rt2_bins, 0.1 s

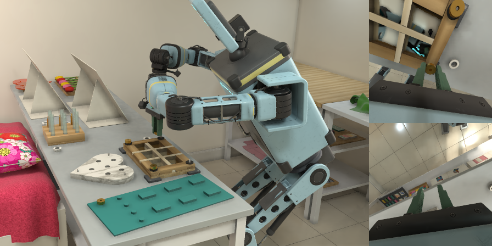R 386 -374 107, 0 0 -100, -1 100 0, 35. L 441 -74 67, 0 0 -100, 40 -92 0, 24. Base. Camera 708 1622 727, -21 -92 -34, -98 21 3

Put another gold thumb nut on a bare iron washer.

0 128 128 128 128 128 128 174 127 128 128 128 128 128 255 128 128 128
